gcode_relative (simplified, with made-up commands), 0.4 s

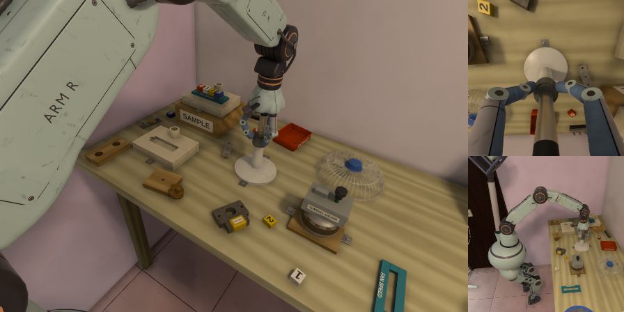R 518 -274 132, 1 0 -100, 85 53 0, 36, tips 0 -26 147, 22 13 146, -22 14 147. Camera -80 -249 529, 78 6 -63, 13 -99 7

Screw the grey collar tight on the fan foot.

G91 G1 X-0.1 Y-0.1 Z-0.2 A0.3 B0.0 C-45.2 S21.4
